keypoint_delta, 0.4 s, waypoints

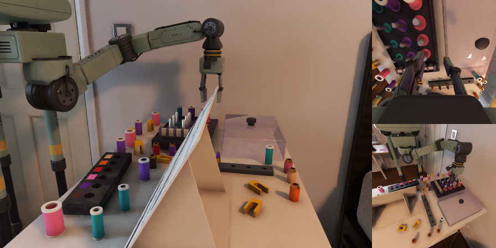R 95 203 1042, 0 100 0, 95 0 -32, 45. Base. Camera 377, 0 28 96, 100 1 0

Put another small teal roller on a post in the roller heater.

R585500383500501495503500506 B500500500
